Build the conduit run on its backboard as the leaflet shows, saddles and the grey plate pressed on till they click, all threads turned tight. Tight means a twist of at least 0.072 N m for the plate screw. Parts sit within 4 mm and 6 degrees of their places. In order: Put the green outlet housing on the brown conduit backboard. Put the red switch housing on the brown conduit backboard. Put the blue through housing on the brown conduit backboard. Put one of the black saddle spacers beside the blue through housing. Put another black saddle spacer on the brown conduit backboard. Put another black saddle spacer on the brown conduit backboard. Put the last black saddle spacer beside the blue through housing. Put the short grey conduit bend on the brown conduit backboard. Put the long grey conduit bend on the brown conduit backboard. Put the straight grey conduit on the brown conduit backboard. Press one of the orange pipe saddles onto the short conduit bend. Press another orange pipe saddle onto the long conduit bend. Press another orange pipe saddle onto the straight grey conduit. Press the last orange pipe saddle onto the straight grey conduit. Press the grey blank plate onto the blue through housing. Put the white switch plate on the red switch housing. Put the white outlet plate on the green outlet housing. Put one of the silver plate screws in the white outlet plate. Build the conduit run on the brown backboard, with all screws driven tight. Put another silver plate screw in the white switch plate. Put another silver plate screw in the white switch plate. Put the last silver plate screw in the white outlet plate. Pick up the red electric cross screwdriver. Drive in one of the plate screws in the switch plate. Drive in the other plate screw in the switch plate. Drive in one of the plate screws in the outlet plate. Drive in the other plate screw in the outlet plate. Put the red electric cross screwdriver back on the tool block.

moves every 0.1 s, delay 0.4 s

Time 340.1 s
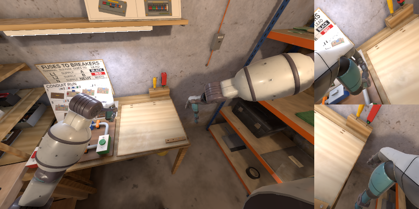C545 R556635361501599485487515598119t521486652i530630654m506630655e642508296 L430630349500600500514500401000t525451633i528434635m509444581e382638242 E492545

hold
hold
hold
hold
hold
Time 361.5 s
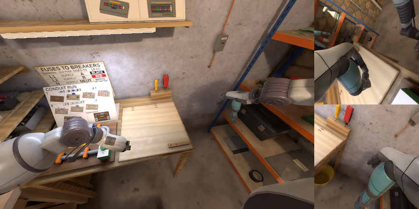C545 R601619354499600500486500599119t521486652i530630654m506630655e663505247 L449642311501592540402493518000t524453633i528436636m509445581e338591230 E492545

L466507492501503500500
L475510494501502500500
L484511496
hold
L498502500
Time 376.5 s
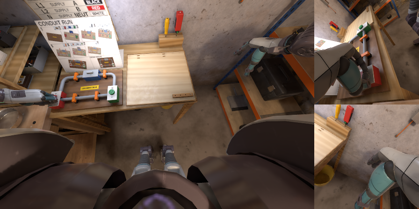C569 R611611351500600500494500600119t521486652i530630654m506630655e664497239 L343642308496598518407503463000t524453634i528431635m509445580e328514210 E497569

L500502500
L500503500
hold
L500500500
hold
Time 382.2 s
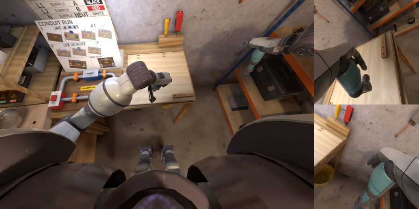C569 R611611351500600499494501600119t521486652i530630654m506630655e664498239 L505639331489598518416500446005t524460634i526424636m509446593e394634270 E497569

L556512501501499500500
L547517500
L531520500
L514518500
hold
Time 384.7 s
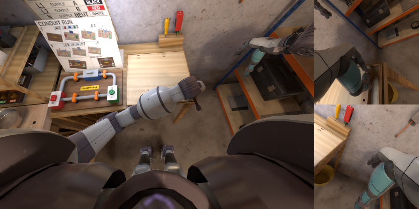C569 R611611351500600500494500600119t521486652i530630654m506630655e664497239 L553654328488598517418500442000t524455634i527428635m509446593e436643275 E497569

Lt500498498i500502499m500500496
Lt501496499i501503499
L499500500m500500496
L499499500t501496498m500500496
L500496500i500503499m500500496
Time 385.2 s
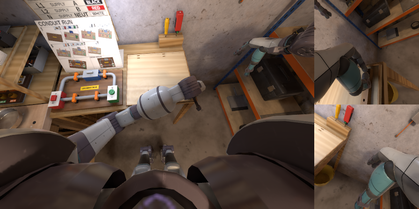C569 R611611351500600500494500600119t521486652i530630654m506630655e664497239 L553654328488598517418500442000t524454633i527431635m509446593e436643275 E497569

L500492501m500500496
L500490501m500500496
L500490500
L500492499t500497499i501504498m500499497
hold
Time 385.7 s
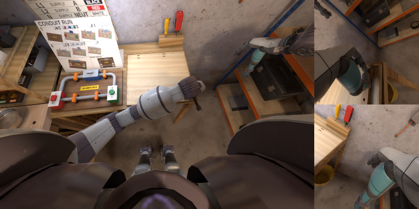C569 R611611351500600500494500600119t521486652i530630654m506630655e664497239 L552654328488598517418500442000t524453633i528431636m509446586e436643275 E497569

hold
hold
hold
L500492500
L499483501
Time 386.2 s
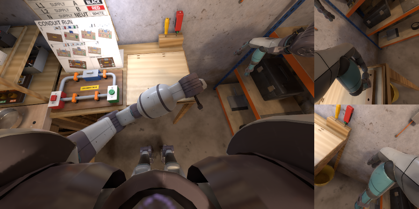C569 R611611351500600500494500600119t521486652i530630654m506630655e664497239 L552650328488598518418500442000t525453633i527431636m509445581e437643276 E497569

L493474504500498500500
L486473506500496500500
L476476511500494500500
L467483514500492500500
L461489517499490500500
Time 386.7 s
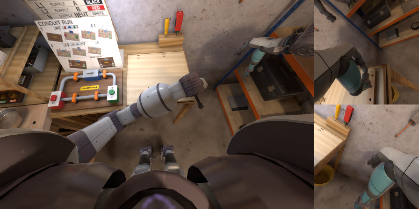C569 R611611351500600500494500600119t521486652i530630654m506630655e664497239 L552647328488598518418500442000t524454633i528431636m509445581e438642278 E497569

L461493517500488500500
L461496517500486501500e480498498
L461498516500486501500
L460499517500486501500
L460500517500486500500
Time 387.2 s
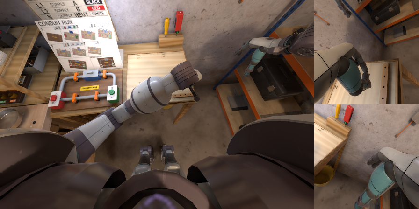C569 R611611351499600500494500600119t521486652i530630654m506630655e664497239 L539636334487598516425501434000t524454633i528431636m509445581e433641279 E497569

L460500516500485500500
L460500515500485501500
L459501515501485501500
L460500515501486501500
L459501514500486501500
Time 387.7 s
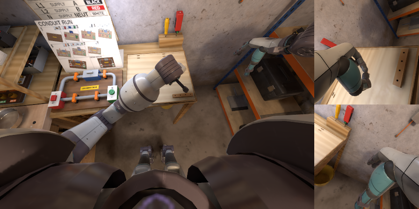C569 R611611351499600500494500600119t521486652i530630654m506630655e664497239 L519635342484598512443501418000t524454633i528431636m509445581e423641276 E497569

L459500513500486501500e482497495
L459500513501486500500
L458499513501486500500
L458500511500485501500
L458501510500485501500
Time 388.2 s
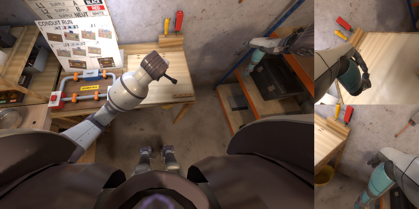C569 R611611351499600500494500600119t521486652i530630654m506630655e664497239 L498635349482598508466501406000t524454633i528431636m509445581e415641272 E497569

L459501509500486501500
L458500508500486501500e483497492
L457499507501486501500e483496493
L457500506501486500500e484497491
L457501504500486500500e486498490
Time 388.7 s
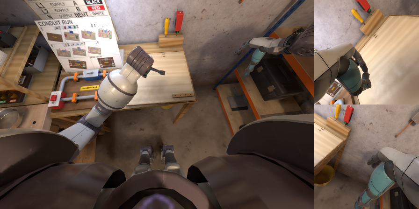C569 R611611351499600500494500600119t521486652i530630654m506630655e664497239 L477635355481598503490501400000t524454633i528431636m509445581e406640268 E497569

L457500503500486501500e486497491
L456500502500485501500e486497491
L456501500500485501500
L457500499500486501500
L457499498501486501500
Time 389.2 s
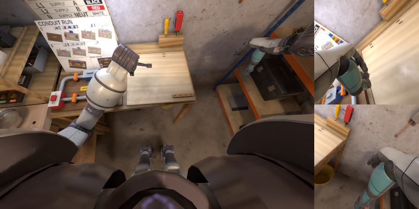C569 R611611351499600500494500600119t521486652i530630654m506630655e664497239 L456635358481598499515502401000t524454633i528431636m509445581e399638263 E497569

L457500496500486501500
L457500494500486501500
L457500493500486501500e486496488
L457500492500485501500e486495487
L458500491500485501500e488496487
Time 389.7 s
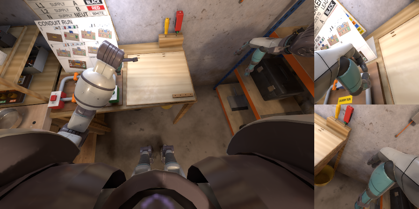C569 R611611351499600500494500600119t521486652i530630654m506630655e664497239 L434635358481598494539502408000t524454633i528431636m509445581e392637257 E497569

L458499490500486501500e489497487
L459501487500486501500e489498485
L459500487500486501500
L459499487500486501500e505506486
L459500485500486501500e529520487
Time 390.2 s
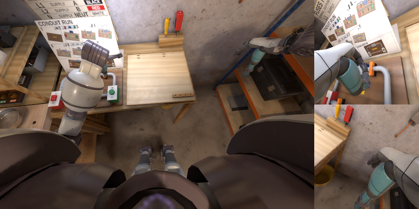C569 R611611351499600500494500600119t521486652i530630654m506630655e664498239 L412635355483598490561503421000t524454633i528431636m509445581e386636251 E497569

L461501484500486501500e541525489
L461501483500486501500e538521492
L461499482500485501500e529514495
L460501481500485502500e523510497
L461500481500486502500e521508499
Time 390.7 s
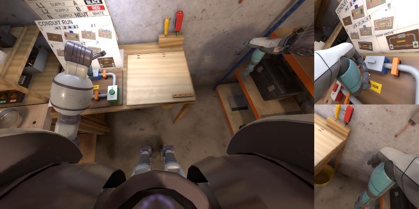C569 R612611351500600500494500600119t521486652i530630654m506630655e665497239 L391635348486598487578503438000t524454633i528431636m509445580e388638243 E497569

L461500481499486502500e525509503
L462500481499486501500e529509508
L462501480499487502500e531508511
L463501480500489502500e530507512
L463503479500491502500e519504507
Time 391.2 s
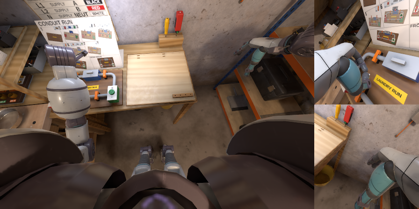C569 R611611351499600500494500600119t521486652i530630654m506630655e664497239 L371635338490598485591503459000t524454633i528431636m509445580e403646241 E497569

L465505480499493501500
L467506481499495502500
L475508486500497501500
L484509491500498501500
L494506497
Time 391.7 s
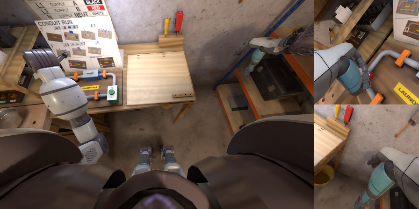C569 R611611351499600500494500600119t521486652i530630654m506630655e664497239 L352635327494598483598502480000t524454633i528431636m509445580e416650245 E497569

L499502499
hold
hold
hold
hold
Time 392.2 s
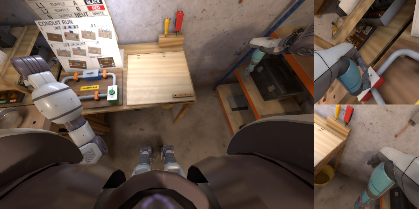C569 R612611351500600500494500600119t521486652i530630654m506630655e664497239 L341639321494598482599503485000t524454633i528431636m509445580e414650242 E497569

hold
hold
L500501501
L500503501501500501500
L501504501501500502500
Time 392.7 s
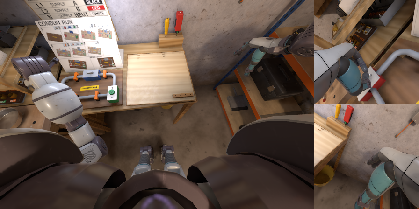C569 R611611351500600500494500600119t521486652i530630654m506630655e664497239 L341639321494598482599504485000t524454633i528431636m509445580e414650242 E497569

L501504500501500502500
L500504500
L500505500
L500504500
L500503500
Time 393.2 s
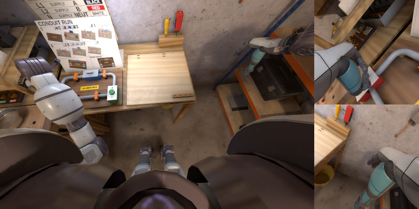C569 R611611351500600500494500600119t521486652i530630654m506630655e664497239 L341640322492598483599505485000t524454633i528431636m509445580e415650241 E497569

hold
L500501500
L500501500
L500502500
L500502500
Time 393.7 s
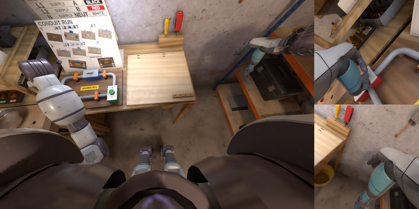C569 R611611351500600500494500600119t521486652i530630654m506630655e664497239 L341642322492598483599506485000t524454633i528431636m509445580e416651240 E497569

L500502500
L500502500
hold
L500500500
hold
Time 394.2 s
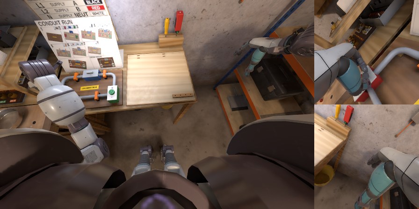C569 R611611351500600500494500600119t521486652i530630654m506630655e664497239 L341643322492598483599506485000t524454634i528431635m509445580e416651239 E497569

hold
hold
hold
hold
hold
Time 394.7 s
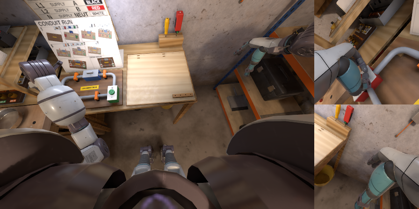C569 R611611351500600500494500600119t521486652i530630654m506630655e664497239 L341643321492598483599506485000t524454634i528431635m509445580e417651239 E497569

hold
hold
R491499502 Lt500497499i500502499
R480499505 L500498500t500499500i500501500
R467499509 L502488501500502500500t500501500i500499500
R460498511 L504479502500503500500
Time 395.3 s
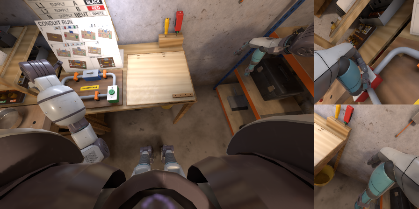C569 R611611351500600500494500600119t521486652i530630654m506630655e664497239 L341643321492598483599506485000t524454634i528431635m509445580e417651239 E497569

R466498509e510554511 L507479503501504500500t500503500i500497500m500501503
R478499506e506539508 L508488503501504499500t500506500i499494500m500501507
R485499504e502518509 L509493502500505499500i499493500m500500507
R486498504501500500500e498500514 L508494502500505500500m500500507
R485499504e495485518 L508494502500505500500m500500506
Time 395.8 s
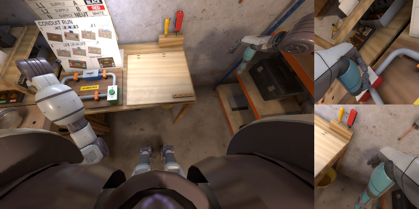C569 R600610354500600499494501600119t521486652i530630654m506630655e668511243 L342639322491598484598506483000t524454634i528431635m509445580e416650241 E497569

R485499504e491475522 L508494503501505499500
R482500505e489470526 L511495504501506499500
R474498507 L518494506501510499500
R465497509 L524493508501514499500
R460498510 L528493509501517498500
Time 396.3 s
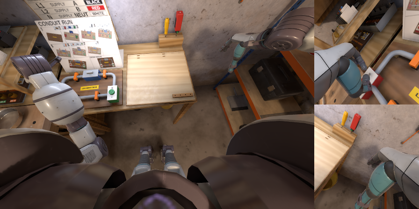C569 R591610356500600500494500600119t521486652i530630654m506630655e668519250 L346634323490598485597506475005t524460634i527423636m509446590e415650241 E497569

R458497511 L531494510502519498500
R464498510 L534495511502520498500
R473498507501500500500 L535496512502521498500e502502491
R485499503 L536496511501521497500e501501492
L536497511501521497500e494500490
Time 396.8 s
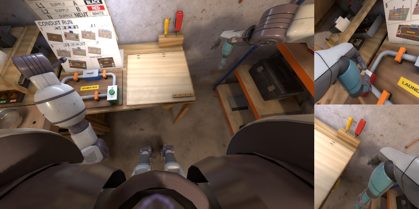C569 R577609360500600500494500600119t521486652i530630654m506630655e659503268 L356631327489599488590505457005t524460634i527423636m509446592e416651239 E497569

L535496511502520497500e491498491
R501501500 L535498511501520497500e492499492
L535497512501521497500e488497494
L535497513501521497500e488497496
L534499512501521497500
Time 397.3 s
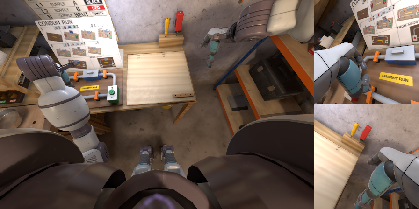C569 R565608363500600500494500600119t521486652i530630654m506630655e652497281 L373628333488599494569504428005t524460634i527423636m509446592e417651234 E497569

L535497512501521496500
L535496512500521496500
L535497512500521497500
L534498512500521497500
L534498512500521497500
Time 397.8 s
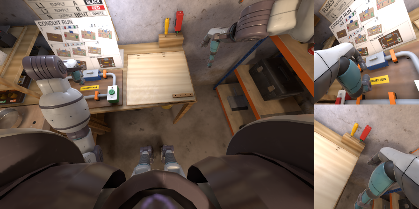C569 R565608363500600500494500600119t521486652i530630654m506630655e652497281 L391627339490599499540503408005t524460634i527423636m509446592e412650231 E497569

L534497512499520497500
L535497513499520497500
L535497513499521497500
L535498513499521497500
L536498513499520497500e504497522
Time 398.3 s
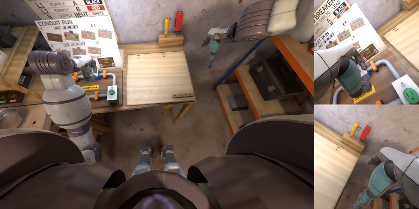C569 R565608363500600500494500600119t521486652i530630654m506630655e652497281 L409626345494600502505502400005t524460634i527423636m509446592e409649236 E497569

L539498514499519497500e507497525
L537498513499515497500e509498522
L530500511499510498500e509499517
L518500507
L508501503
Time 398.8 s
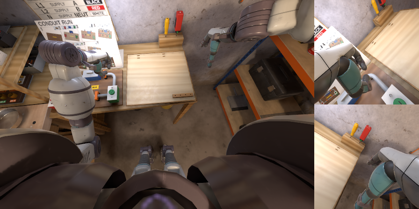C569 R565608363500600500494500600119t521486652i530630654m506630655e652497281 L427625351497600501470500405005t524460634i527423636m509446592e408647245 E497569

hold
hold
hold
hold
B499500500
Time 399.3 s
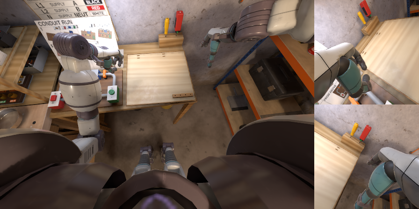C569 R565608363500600500494500600119t521486652i530630654m506630655e651497281 L439625355499600500456500410005t524460634i527423636m509446592e412647253 E497569

B495498500
B487495500
B478491500
B469488500
B461484500
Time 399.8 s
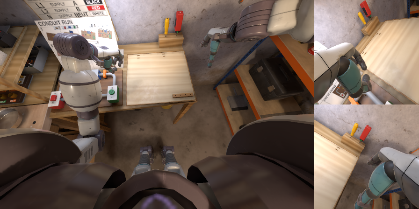C569 R565608363500600500494500600119t521486652i530630654m506630655e652497281 L439625355500600500456500410005t524460634i527423636m509446592e412647253 E497569

B453481500
B447479501
B442477501
B437475501
B433474500
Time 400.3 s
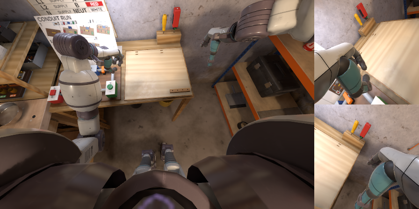C569 R565608363500600500494500600119t521486652i530630654m506630655e652497280 L439625355500600500456500410005t524460634i527423636m509446592e412647252 E497569

B431473500
B430473500
B430472500
B431473501
B433473501
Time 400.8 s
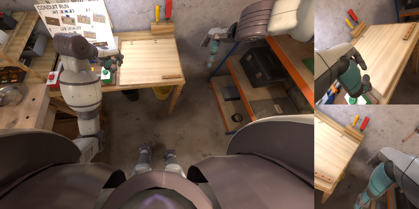C569 R565608363500600500494500600119t521486652i530630654m506630655e652497281 L439625355500600500456500410005t524460634i527423636m509446592e412647252 E497569

B436475501
B440476500
B445478500
B451481500
B459484500
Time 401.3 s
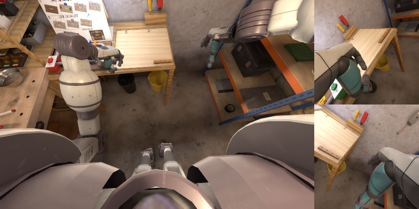C569 R565608363500600500494500600119t521486652i530630654m506630655e652497281 L439625355500600500456500410005t524460634i527423636m509446592e412647253 E497569

B466487500
B475490500
B483493500
B492497500
hold
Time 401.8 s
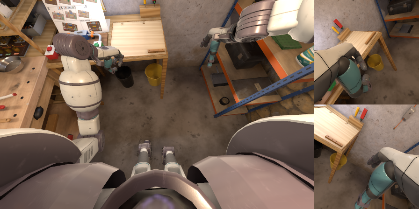C569 R565608363500600501494499600119t521486652i530630654m506630655e651497282 L439624356500600500456500410005t524460634i527423636m509446592e411647253 E497569

hold
hold
hold
hold
hold
